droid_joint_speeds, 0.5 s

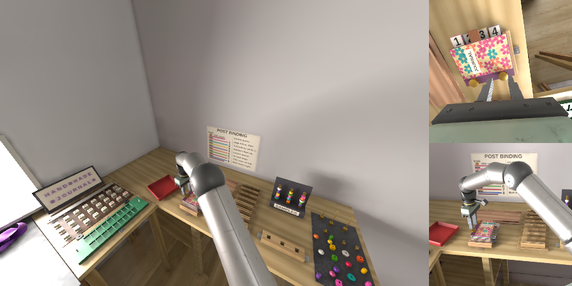R joints -23 51 -5 66 5 63 153, 656 222 106, 0 0 -100, -70 71 0, 33. Torso joints 476. Base. Camera 23 139 737, 88 -11 -46, -12 -99 0

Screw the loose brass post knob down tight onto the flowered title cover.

[0.18, 0.20, 0.09, -0.41, -0.08, 0.20, -0.56, 0.70, 0.000, 0.000, 0.000, 0.000]
